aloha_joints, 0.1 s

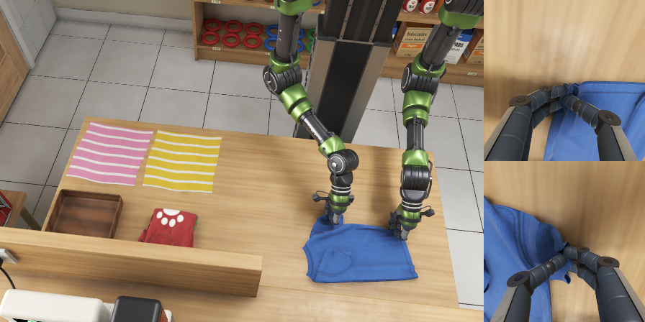R joints -39 -7 91 -25 -51 -139, 403 -6 15, 0 -1 -100, -99 -15 0, 0, tips 0 -5 141, 12 7 144, -12 6 144. L joints -4 -14 97 -12 -44 -162, 431 213 14, 0 0 -100, 99 15 0, 0, tips 0 5 141, 12 -8 144, -12 -8 145. Torso joints 730. Base. Camera 1120 -280 1356, -56 -3 -83, -11 99 4
[-0.067, -0.244, 1.686, -0.204, -0.763, -2.823, 0.00, 0.000, 0.005, 0.141, 0.012, -0.008, 0.144, -0.012, -0.008, 0.145, -0.683, -0.125, 1.582, -0.442, -0.885, -2.425, 0.00, 0.000, -0.005, 0.141, 0.012, 0.007, 0.144, -0.012, 0.006, 0.144, 0.730, 0.000, 0.000, 0.000]

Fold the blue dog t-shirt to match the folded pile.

[-0.068, -0.240, 1.684, -0.206, -0.764, -2.823, 0.00, 0.000, -0.007, 0.135, 0.012, 0.003, 0.139, -0.012, 0.004, 0.140, -0.680, -0.125, 1.582, -0.439, -0.883, -2.429, 0.00, 0.000, 0.006, 0.136, 0.012, -0.003, 0.140, -0.012, -0.003, 0.140, 0.729, 0.000, 0.000, 0.000]
